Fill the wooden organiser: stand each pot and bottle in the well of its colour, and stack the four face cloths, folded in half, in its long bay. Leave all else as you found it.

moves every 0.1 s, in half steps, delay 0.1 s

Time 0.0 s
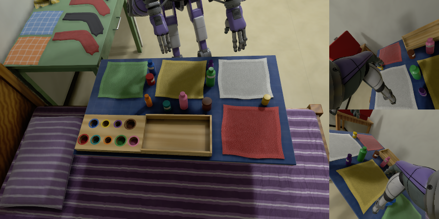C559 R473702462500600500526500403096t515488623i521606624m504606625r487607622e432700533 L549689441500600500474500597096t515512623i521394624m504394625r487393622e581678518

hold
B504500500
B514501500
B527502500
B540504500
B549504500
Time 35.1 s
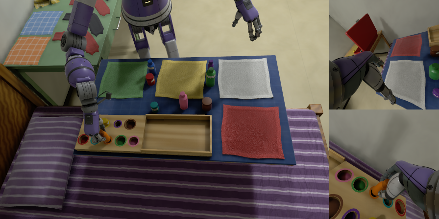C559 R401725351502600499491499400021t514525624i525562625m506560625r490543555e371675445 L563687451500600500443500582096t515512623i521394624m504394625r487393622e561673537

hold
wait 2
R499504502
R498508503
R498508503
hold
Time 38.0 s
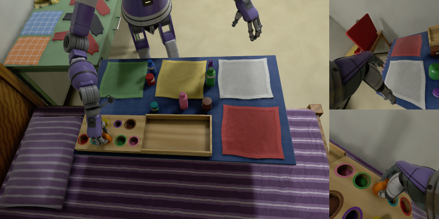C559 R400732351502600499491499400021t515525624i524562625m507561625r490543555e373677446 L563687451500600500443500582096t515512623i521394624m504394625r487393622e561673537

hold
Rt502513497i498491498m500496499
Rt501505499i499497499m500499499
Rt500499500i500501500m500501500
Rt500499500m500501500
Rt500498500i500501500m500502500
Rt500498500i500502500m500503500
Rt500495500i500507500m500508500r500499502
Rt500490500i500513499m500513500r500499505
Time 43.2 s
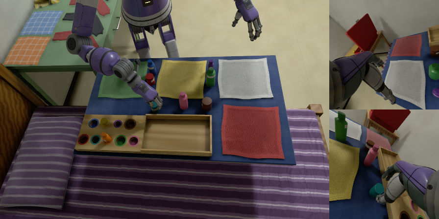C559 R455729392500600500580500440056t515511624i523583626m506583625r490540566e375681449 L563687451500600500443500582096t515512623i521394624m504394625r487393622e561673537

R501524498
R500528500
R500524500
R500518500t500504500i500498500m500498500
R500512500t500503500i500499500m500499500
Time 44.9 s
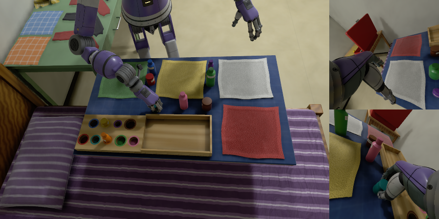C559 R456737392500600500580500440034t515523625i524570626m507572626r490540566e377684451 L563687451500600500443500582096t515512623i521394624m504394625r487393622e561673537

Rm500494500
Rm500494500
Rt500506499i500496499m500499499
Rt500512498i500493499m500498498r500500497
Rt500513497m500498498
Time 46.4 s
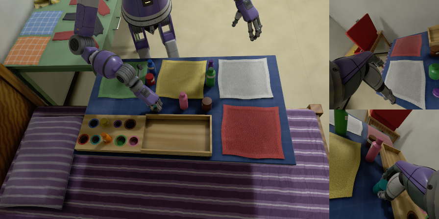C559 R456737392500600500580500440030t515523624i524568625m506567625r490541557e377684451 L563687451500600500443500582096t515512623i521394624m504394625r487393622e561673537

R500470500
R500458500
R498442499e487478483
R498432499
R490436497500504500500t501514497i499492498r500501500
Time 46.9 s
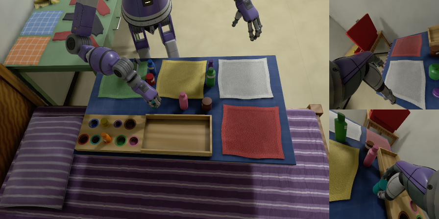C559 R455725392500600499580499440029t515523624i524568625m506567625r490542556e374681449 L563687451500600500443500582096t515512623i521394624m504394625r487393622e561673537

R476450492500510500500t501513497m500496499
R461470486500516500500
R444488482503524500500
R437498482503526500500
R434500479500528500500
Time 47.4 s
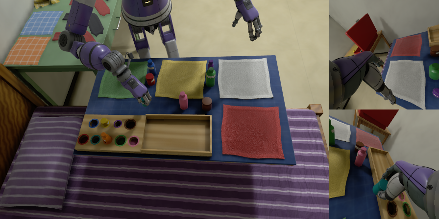C559 R445716389500600500570500429029t515523624i524568625m506567625r490543556e368676448 L563687451500600500443500582096t515512623i521394624m504394625r487393622e561673537

R435500478499528502500
R436498479500526500500
R434498479500528500500
R435500480500528500500
R435500478499528502500
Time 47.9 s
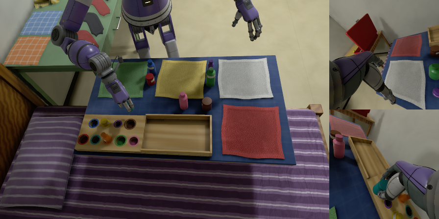C559 R427716383501600500549500413029t515523624i524568625m506567625r490543556e359673454 L563687451500600500443500582096t515512623i521394624m504394625r487393622e561673537

R435500478499528502500
R434500479500528500500
R434500479502528501500
R434500479502528501500
R436500479500526500500
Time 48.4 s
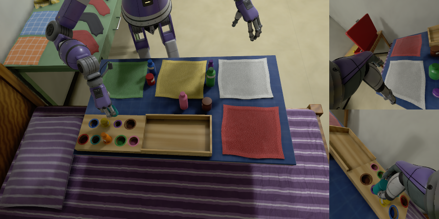C559 R409716378500600500524500403029t515524624i524568625m506567625r490543556e354669458 L562687451500600500443500582096t515512623i521394624m504394625r487393622e561673537

R435500478499528502500
R439500476499526502500
R446500466499524502500
R455504453499524502500
R467506439497522500500
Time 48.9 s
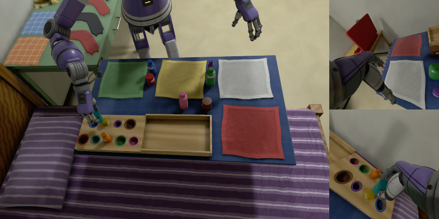C559 R392716370500600500499500400029t515524624i524568625m506567625r490543556e352668459 L562687451500600500443500582096t515512623i521394624m504394625r487393622e561673537

R475508435497518500500
R480512439497516500500t502515496i498491498m500494498
R485518449497512500500t502517496i498490498
R491528469499508502500m500493498
R496536485i499489497
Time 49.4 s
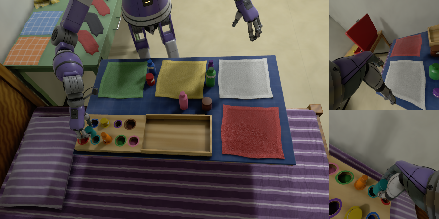C559 R385721354500600499483499401029t515524624i523569626m506567625r490543556e363672449 L563687451500600500443500582096t515512623i521394624m504394625r487393622e561673537

R501534496e508506499
R501528498t501512498i499492498m501496499
R500520500
R502512501498500499500
R500506500t501513497
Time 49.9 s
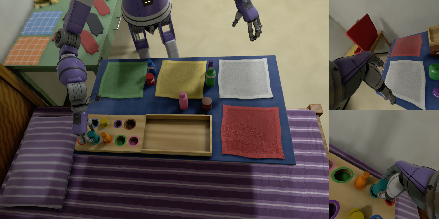C559 R386728353500600498483498401030t515523625i523568625m507567625r490543556e364673449 L563687451500600500443500582096t515512623i521394624m504394625r487393622e561673537

hold
hold
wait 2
R500502500502500504500
R500506500503500507500
R500506500
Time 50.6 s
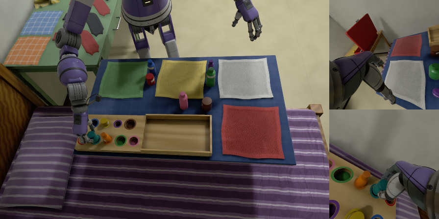C559 R385729353498600499483498401030t515523625i523568625m507567625r490543556e365674449 L562687451500600500443500582096t515512623i521394624m504394625r487393622e561673537

R500504500
hold
hold
R500500500
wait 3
R500502500
R501506498
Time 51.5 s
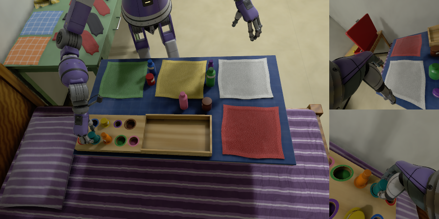C559 R385730353497600499483498401030t515523625i523568625m507567625r490543556e365674449 L563687451500600500443500582096t515512623i521394624m504394625r487393622e561673537

R500508500
R500508500
R500508500
hold
hold
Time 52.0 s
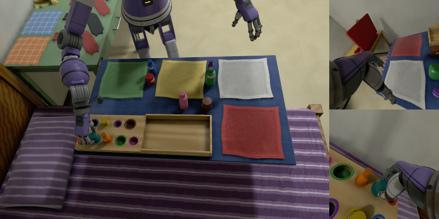C559 R385732353497600499483498401030t515523625i523568625m507567625r490543556e366675449 L563687451500600500443500582096t515512623i521394624m504394625r487393622e561673537

hold
R500506500
R500512500
R500514500
R499512502
R500510500
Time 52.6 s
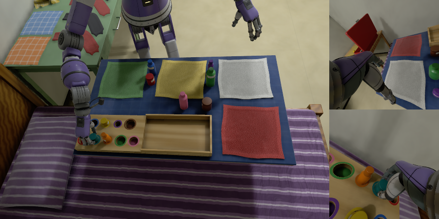C559 R385734353497600499483498401030t515523625i523568625m507567625r490543556e367675449 L563687451500600500443500582096t515512623i521394624m504394625r487393622e561673537

R500508500
hold
hold
Rt503513497m499496498
Ri499492498m499495498
Rt503515497i499491498m499494498
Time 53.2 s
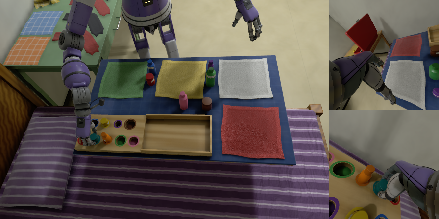C559 R385735353497600499483498401029t515524624i523568625m506567625r490543556e367676449 L563687451500600500443500582096t515512623i521394624m504394625r487393622e561673537

Rt502517496i499490498
Rt501513497i499492498m500495498
Rt500504499i499497499m500498499
Rt500499500i500501500m500501500
Rt500499500i500501500m500502500
Rt500498500i500502500m500502500
Rt500498500i500502500m500503500
Rt500495500i500506500m500507500r500499501
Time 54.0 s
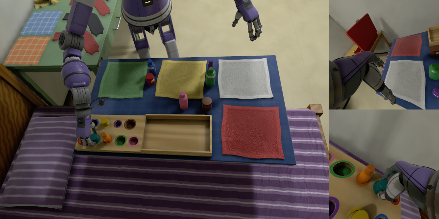C559 R385735353497600499483498401033t515521624i524570626m506569625r490543556e367676449 L563687451500600500443500582096t515512623i521394624m504394625r487393622e561673537

Rt500491500i500510500m500511500r500498505
Rt500493500r500497507
Rr500498506
Rr500499505
hold
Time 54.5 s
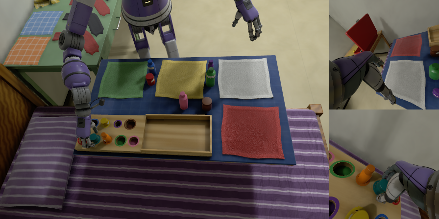C559 R385735353497600499483498401053t515513624i524581626m506580625r490540563e368676449 L563687451500600500443500582096t515512623i521394624m504394625r487393622e561673537

hold
hold
R500494500
R500484500
R500468500
R500456500
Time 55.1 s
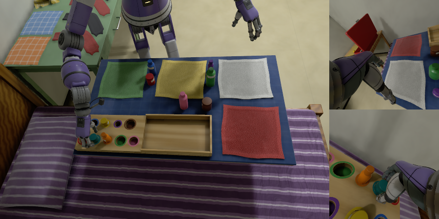C559 R385734353497600499483498401053t515513624i524581626m506581625r490540566e367675449 L563687451500600500443500582096t515512623i521394624m504394625r487393622e561673537

R500440500
R504432505500498500500
R509444519500490500500
R515466533503482500500t500498500i500503500m500503500
R522484545503476500500t500495500i500505500m500505500
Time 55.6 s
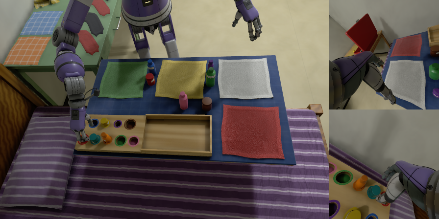C559 R387718356497600498488498401054t515513624i524581626m506581625r490540566e359670451 L563687451500600500443500582096t515512623i521394624m504394625r487393622e561673537

R526496553501472498500
R526500556501472498500e459478532
R526500556501472498500
R528500557502470497500
R527502559502470497500
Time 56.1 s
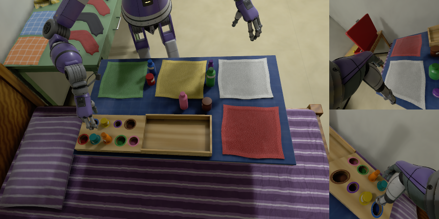C559 R393716369497600498511499401063t515508624i524586626m506586625r490540566e351666458 L563687451500600500443500582096t515512623i521394624m504394625r487393622e561673537

R526500556501470498500
R526500556501470498500
R528500557504470498500
R529500555504470498500
R533500553501470498500
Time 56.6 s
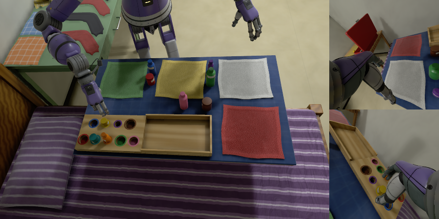C559 R401717385499600499539500408063t515508624i524586626m506586625r490540566e343659464 L563687451500600500443500582096t515512623i521394624m504394625r487393622e561673537

R539500552501472498500
R543500550501472498500
R544500549500470500500
R547502548500470500500
R547502548500470500500
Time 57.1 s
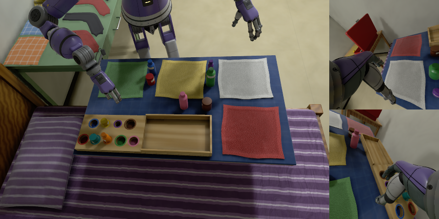C559 R412716400500600499564500423063t515508624i524586626m506586625r490540566e341655466 L563687451500600500443500582096t515512623i521394624m504394625r487393622e561673537

R548500547501470498500
R547500548503470500500
R545502547502472501500
R548502547500472500500
R548500549500470500500
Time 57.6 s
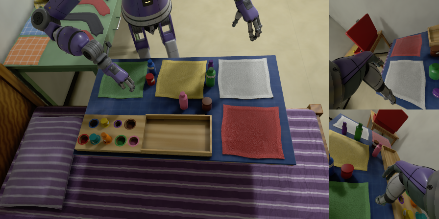C559 R425717413499600500583500444063t515508624i524586626m506586625r490540566e343658465 L563687451500600500443500582096t515512623i521394624m504394625r487393622e561673537

R547500548501470498500
R547500548501470498500
R547502548500472500500
R544508544500476500500
R541518539500480500500
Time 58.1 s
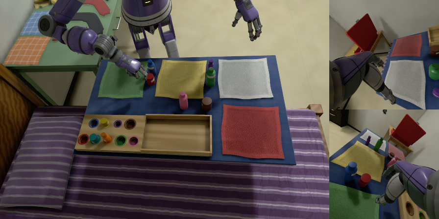C559 R439717427500600499596500471063t515508624i524586626m506586625r490540566e349667463 L563687451500600500443500582096t515512623i521394624m504394625r487393622e561673537

R535524530500486500500
R528530523501492498500
R522530518501494498500
R515524513
R510514510
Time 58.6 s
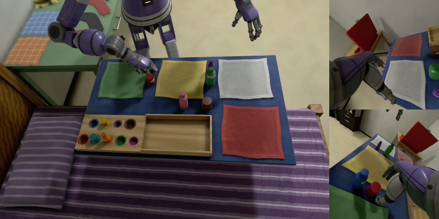C559 R447724434500600500598500481063t515508624i524586626m506586625r490540566e354673463 L563687451500600500443500582096t515512623i521394624m504394625r487393622e561673537

R506510505
R503506502
hold
hold
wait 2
R500502500
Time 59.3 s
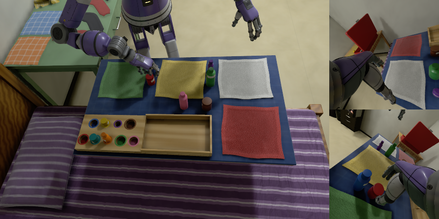C559 R449726436500600500598500482063t515508624i524586626m506586625r490540566e355676464 L563687451500600500443500582096t515512623i521394624m504394625r487393622e561673537

R500508500
R499514502
R499520502
R500524500500498500500
R501526498
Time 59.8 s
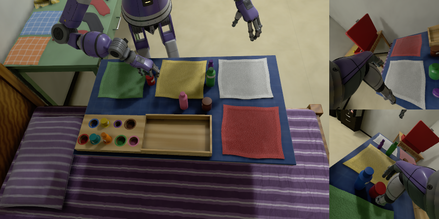C559 R449731436500600500598500482063t515508624i524586626m506586625r490540566e356677465 L562687451500600500443500582096t515512623i521394624m504394625r487393622e561673537

R501524498
R500520500t500504500i500498500m500497500
R499512502t500503500i500499500m500499500
R499508502t500509500i500496500m500496500r500500499
R500504500t500502500r500500501
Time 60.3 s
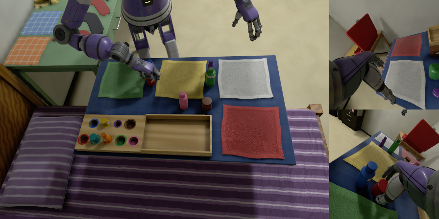C559 R449735436500600500598500482059t515511624i524585626m506584625r490540566e357678466 L563687451500600500443500582096t515512623i521394624m504394625r487393622e561673537

Rt500506500i500497500m500497500r500501500
Rt500499500r500500501
Rt500502500i500498500m500498500
Ri500497500m500497500
Rt500504500i500495500m500495500
Rt500504500i500495500m500495500
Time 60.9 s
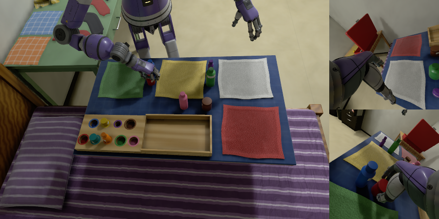C559 R449735436500600500598500482048t515516624i524579626m506579625r490540566e357678466 L563687451500600500443500582096t515512623i521394624m504394625r487393622e561673537

Rt500504500i500495500m500495500
Rt500504500i500494500m500495500
Rt500504500i500495500m500495500
Rt500499500i500499500m500495500
Rt500506499i500497499m500498499r500500499
Rt501513497i499494498m500496498r500500497
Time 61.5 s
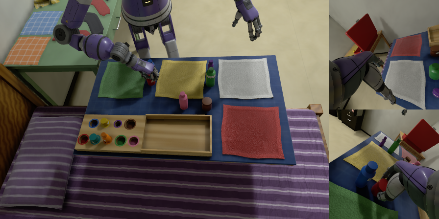C559 R449735436500600500598500482038t515519625i524572626m506571626r490540566e357678466 L563687451500600500443500582096t515512623i521394624m504394625r487393622e561673537

Rt501519496i499492498m500494498
Rm500493498r500500497
Ri499491499m500492498r500500497
Rr500500497
Ri499490498r500500497
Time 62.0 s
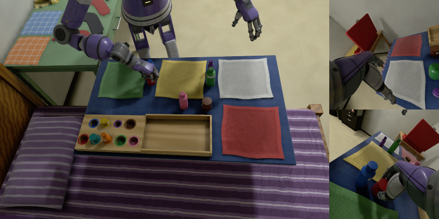C559 R449735436500600500598500482035t515521624i524572625m506571625r490540561e357678466 L563687451500600500443500582096t515512623i521394624m504394625r487393622e561673537

hold
Ri499491498r500501497
hold
hold
R500494500t501517496r500501499
R500484500
